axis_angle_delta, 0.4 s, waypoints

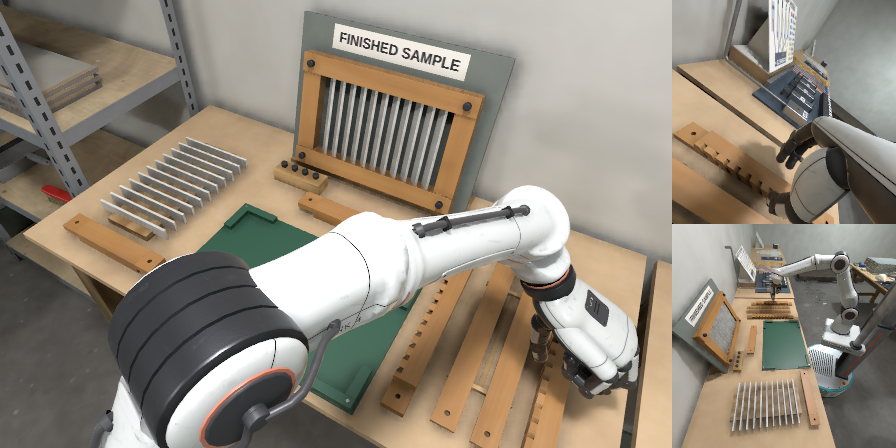R 716 -77 78, 1 0 -100, 44 -90 0, 49, tips 22 31 176, 33 102 178, 9 102 177, -14 57 94, -30 55 85. Base. Camera 230 -158 736, 40 58 -71, 82 -57 0

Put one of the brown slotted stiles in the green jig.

position: 0.2 -0.2 -4.8; rotation: -0.28 0.88 -0.39 0.8; gripper: 5.0; thumb: 0.0 0.0 0.0; index: 0.0 0.0 0.0; middle: 0.0 0.0 0.0; ring: 0.0 0.0 0.0; little: 0.0 0.0 0.0
